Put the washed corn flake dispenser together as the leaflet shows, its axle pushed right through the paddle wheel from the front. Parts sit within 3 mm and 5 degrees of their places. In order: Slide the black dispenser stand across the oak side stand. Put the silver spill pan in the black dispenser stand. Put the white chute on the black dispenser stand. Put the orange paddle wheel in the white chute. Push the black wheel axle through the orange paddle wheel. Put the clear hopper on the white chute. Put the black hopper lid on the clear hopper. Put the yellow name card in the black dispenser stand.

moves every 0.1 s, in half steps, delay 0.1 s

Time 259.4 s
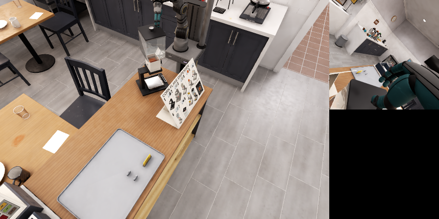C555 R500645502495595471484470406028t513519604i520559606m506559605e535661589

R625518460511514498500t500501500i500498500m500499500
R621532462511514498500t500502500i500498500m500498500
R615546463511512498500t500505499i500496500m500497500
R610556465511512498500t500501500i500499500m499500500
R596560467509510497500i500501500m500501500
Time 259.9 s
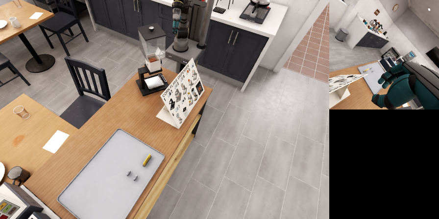C555 R526653494494598479474479406020t513523604i520556605m505556605e544660590

R577554474507510497500
R552540484506506499500
R527522492503504499500
hold
hold
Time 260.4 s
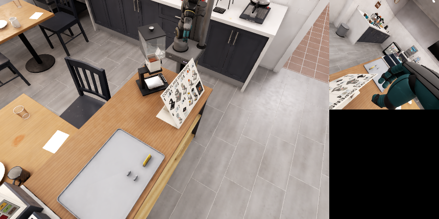C555 R538660490494598483469482406023t513522604i520558605m506558605e547660590

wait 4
R496498499
hold
R496500499
hold
hold
hold
B500502500
B500508500
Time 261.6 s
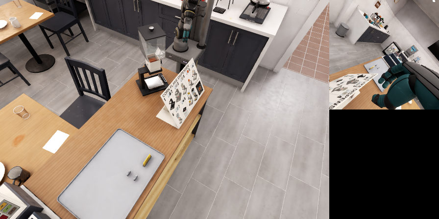C555 R537660490494598483469482406023t513522604i520558605m506558605e548660590

B499517500
B499526499
B499535499
R501500498 B498543499
B498550498
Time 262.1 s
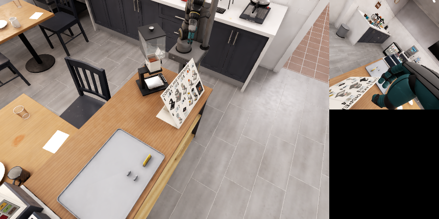C555 R548660484494598483469482407023t513522604i520558605m506558605e561660583

B498556498
B498562498
B497566498
B497569498
B497571498
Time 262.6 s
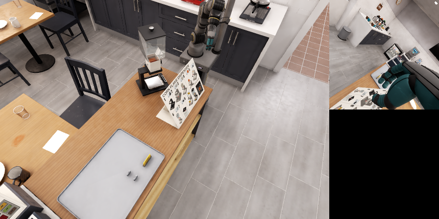C555 R575661469494598483469482407023t513522604i520558605m506558605e590660567

B498571498
B498570498
B497568498
B497566498
B498561499
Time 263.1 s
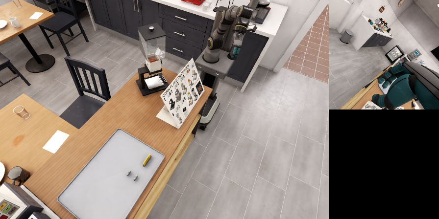C555 R607661451493598483468482407023t513522604i520558605m506558605e622660549

B498556499
B498549499
B498542498
B499534499
B499525499
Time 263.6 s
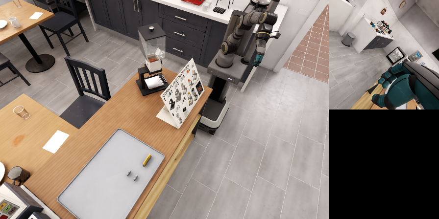C555 R630660438493598483467482407023t513522604i520558605m506558605e643660537

B500516500
B500507500
B500503497
B500505491
B500510484
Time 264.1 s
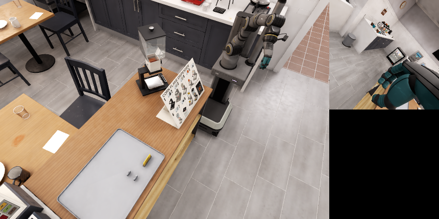C555 R634660435493598483467482407023t513522604i520558605m506558605e647660534

B500514478
B500518471
B501522464
B501526458
B501529452
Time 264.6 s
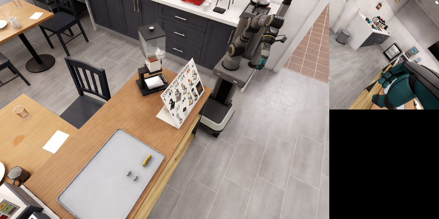C555 R628660432492598484457482411023t513522604i520558605m506558605e652660529

B502533446
B502536441
B502539436
B503542431
B503545427
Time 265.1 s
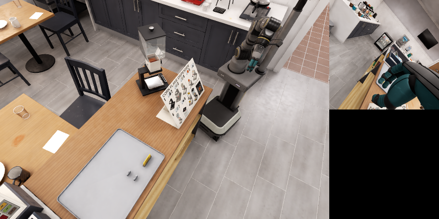C555 R614660429488598486439482423023t513522604i520558605m506558605e659660518

B503547424
B503548421
B504549418
B504551416
B504552415
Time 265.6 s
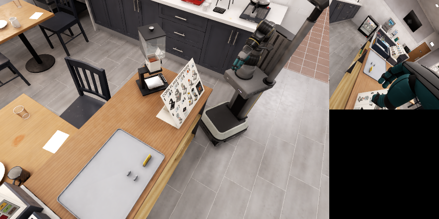C555 R595660429485598490420482443023t513522604i520558605m506558605e663660501

B504553414
B504553414
B504553414
B504552415
B504551416
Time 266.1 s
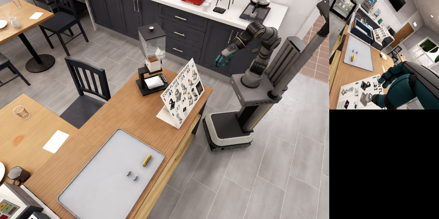C555 R576660436483598496406482472023t513522604i520558605m506558605e663660483

B504550418
B504548421
B504546424
B503544428
B502542432
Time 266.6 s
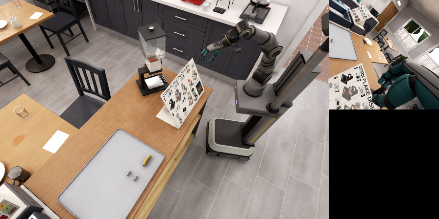C555 R560660447482598501402482500023t513522604i520558605m506558605e657660467

B502539436
B502536441
B502533446
B501530452
B501526458
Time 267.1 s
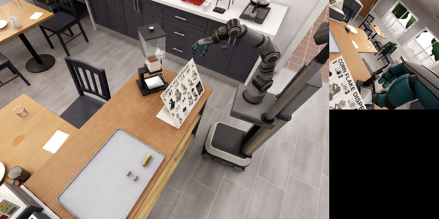C555 R551660458483598505404482522023t513522604i520558605m506558605e651660456

B501522464
B501517471
B500513477
B500510484
B500506491
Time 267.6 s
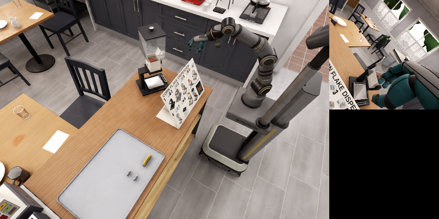C555 R547661465484598507407482533023t513522604i520558605m506558605e647660452

hold
hold
hold
hold
hold
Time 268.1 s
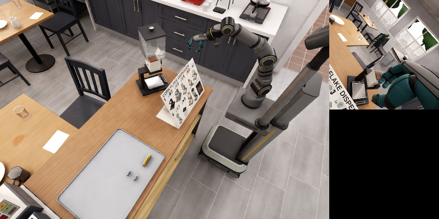C555 R547660466484598507408482534023t513522604i520558605m506558605e646660452

B500505500
B501515500
B502526500
B503536500
B503546500
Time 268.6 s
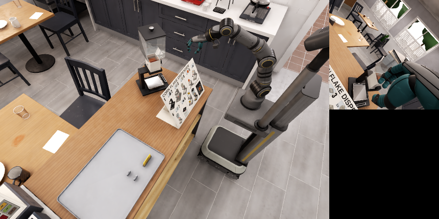C555 R543660460483598507408482534023t513522604i520558605m506558605e640660444

B504554501
B504561501
B504565500
B505567500
B505567501
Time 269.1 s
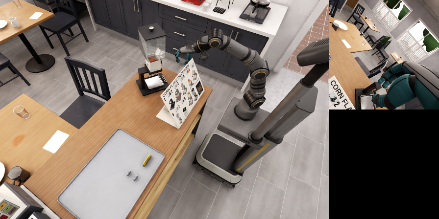C555 R524660434484598507408482534023t513522604i520558605m506558605e621660418

B505566501
B504562500
B504557500
B503549500
B503540500
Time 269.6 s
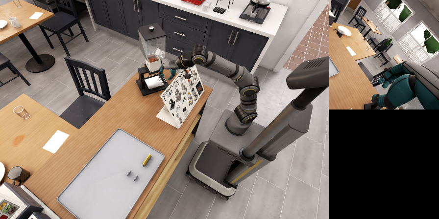C555 R504660407484598507407482534023t513522604i520558605m506558605e602660392

B502530500
R503498507 B502520500
hold
hold
hold
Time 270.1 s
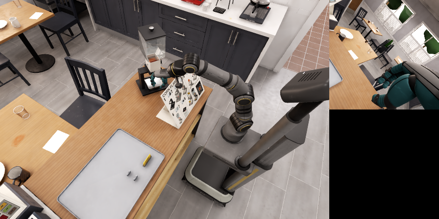C555 R497661398484598507407482534023t513522604i520558605m506558605e597660385

hold
hold
hold
hold
R496524488498502499500
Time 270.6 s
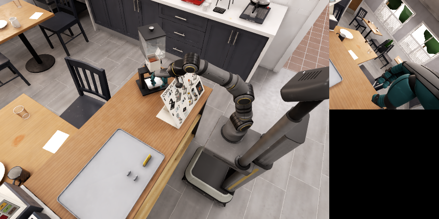C555 R497660399484598507407482534023t513522604i520558605m506558605e597660385

R490552472499504497500
R483584453498504496500
R480602444499506494500
R478612435497506493500
R477616432497506493500
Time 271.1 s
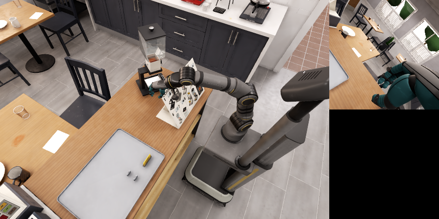C555 R494677389487599506408486537023t513522604i520558605m506558605e599660383

R477616432496506495500
R476618434496506495500
R476618434496506495500
R476618434497508493500
R477616432497508493500
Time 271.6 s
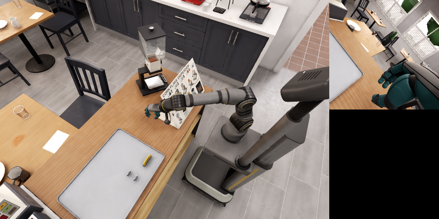C555 R489703374491600504410490542023t513522604i520558605m506558605e595662378

R476618434496508495500
R477616432496506495500
R476618434496506495500
R477616432496506495500
R476616434496506495500
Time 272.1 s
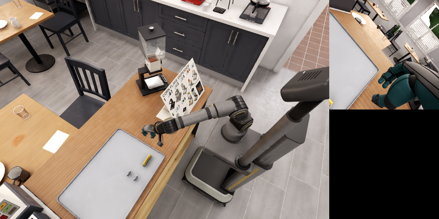C555 R484728359496600503412495547023t513522604i520558605m506558605e584669370

R478616435496506495500
R479612438496506495500
R482596447498506496500
R485576457497504498500
R492546476
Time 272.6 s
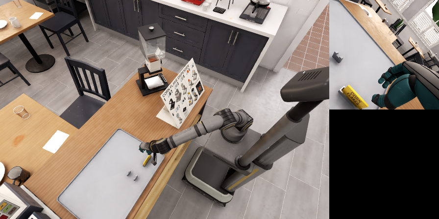C555 R479750346500600501414500551023t513522604i520558605m506558605e574681361

hold
hold
hold
R503516502500502500500
R504534501500504500500
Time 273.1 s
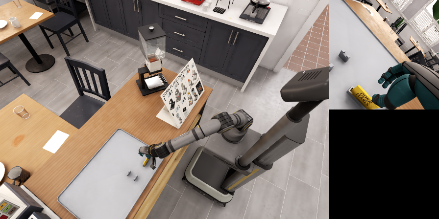C555 R479754345500600500414500551023t513522604i520558605m506558605e573683360

R506552502
R503556502
R502548504
R501538503
R502522501
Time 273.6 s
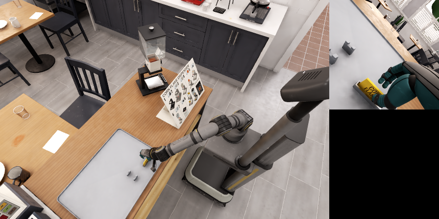C555 R479764345500600500415500553023t513522604i520558605m506558605e572686357

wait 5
R499498502
hold
hold
hold
Rt500505500i500495500m500495500
hold
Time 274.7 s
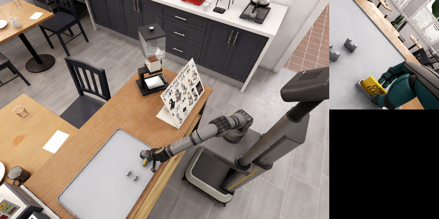C555 R479766345500600500415500553023t513522604i520558605m506557605e571687357

Ri500495500m500495500
Rt500504500i500495500m500495500
Rt500504500i500495500m500495500
Rt499504500i500494500m500495500
Rt499504500i500494500m500495500
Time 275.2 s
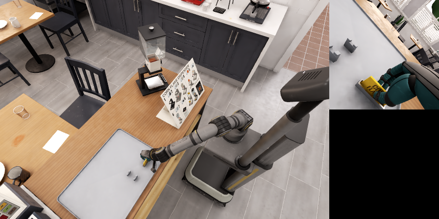C555 R479766345500600500415500553008t513529604i520549606m506549605e571687357

Rt500504500i500494500m500495500
Rt500505500i500495500m500495500
Rt500502499i500498499m500499499
Rt501506497i499497498m499498498
Rt501509497i499496498m499497498
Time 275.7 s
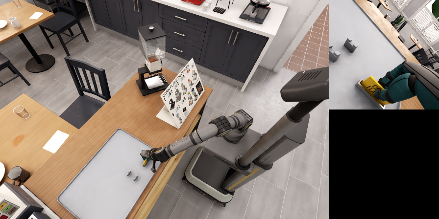C555 R479765345500600500415500553001t512531605i520544606m506545606e571687357

R500492500i499498499
R502480501t501511497i499497499m500497499
R502468501
R501460503t501510497
R501456503
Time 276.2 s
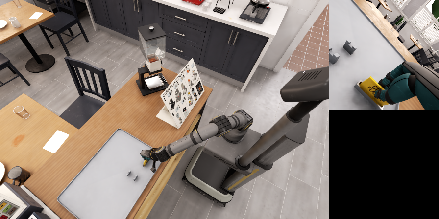C555 R479762345500600500415500553000t512531605i520543606m505544605e572685358

R499454502
R501464503
hold
hold
hold
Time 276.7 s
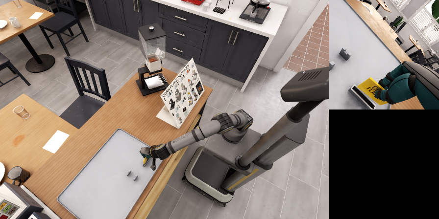C555 R479755345500600500415500553000t512531605i520543606m505544605e573683359

hold
R506480520500504500500
R512460544500510500500
R518438567500516500500
R523424582500520500500
R526418591500522500500
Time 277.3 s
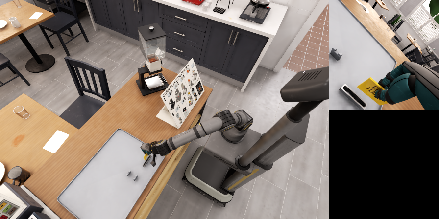C555 R481748352500600500418500558000t512531605i520543606m505544605e577677363

R525414596501524498500
R527414597501524498500
R527412594501524498500
R527412597500524500500
R525412596500524500500
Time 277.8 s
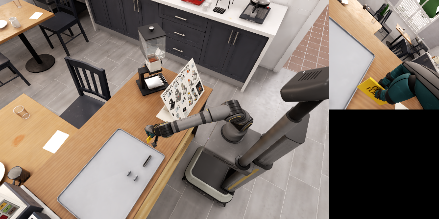C555 R487730372500600500429500571000t512531605i520543606m505544605e584668371

R525414596500522500500
R527414594500522500500
R528414595500522500500
R527412597501524498500
R527412597501524498500
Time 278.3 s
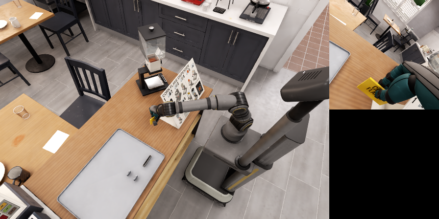C555 R493712392499600500442500582000t512531605i520543606m505544605e589664378

R525414596500524500500
R527416594500522500500
R524418590500522500500
R521430576500520500500
R517446561500516500500
